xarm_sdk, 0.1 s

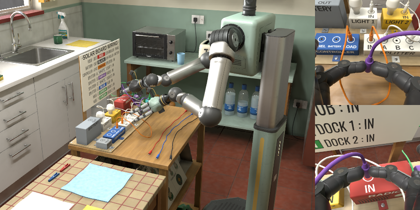R 762 111 155, 90 5 -44, 8 -100 4, 5, tips 0 -14 129, 23 78 145, 0 9 131, -23 78 145. L 504 287 139, 82 16 -54, 16 -99 -5, 5, tips 0 14 129, 23 -78 145, 0 -9 131, -23 -77 145. Base. Camera -600 1836 947, 50 -78 -37, -84 -54 1
right.set_servo_cartesian([761.8, 111.4, 154.5, 174.1, -63.9, 9.6])
right.set_gripper_position(36)
right.move_thumb(0.0, -13.8, 129.3)
right.move_index(23.0, 78.0, 144.5)
right.move_middle(0.0, 9.3, 131.0)
right.move_ring(-23.0, 77.6, 144.8)
left.set_servo_cartesian([504.3, 286.9, 139.3, -174.6, -57.1, 4.9])
left.set_gripper_position(37)
left.move_thumb(0.0, 14.0, 129.4)
left.move_index(23.0, -77.9, 145.5)
left.move_middle(0.0, -9.2, 131.0)
left.move_ring(-23.0, -76.9, 144.9)
base.move(0.0, 0.0, 0.0)

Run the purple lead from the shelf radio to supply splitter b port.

right.set_servo_cartesian([768.6, 117.0, 151.7, 181.4, -65.4, 2.8])
right.set_gripper_position(0)
right.move_thumb(0.0, -1.3, 120.8)
right.move_middle(0.0, -10.2, 117.6)
right.move_ring(-23.0, 78.5, 144.5)
left.set_servo_cartesian([511.6, 278.7, 139.6, -178.2, -59.6, 10.2])
left.set_gripper_position(0)
left.move_thumb(0.0, 8.0, 125.4)
left.move_index(23.0, -77.2, 145.5)
left.move_middle(0.0, -0.2, 126.0)
left.move_ring(-23.0, -77.8, 145.0)
base.move(0.0, -0.1, 0.0)
